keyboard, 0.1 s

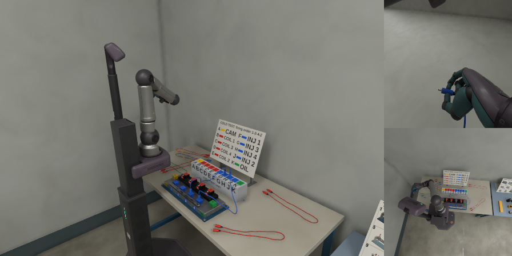R -364 308 1670, -88 37 29, -34 -93 12, 2, tips 17 33 107, 20 56 109, 7 46 62, -10 43 56, -22 42 51. Base. Camera 903, -1 32 95, 100 4 0

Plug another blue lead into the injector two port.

> d1 f7 s3 e1 l1 x2
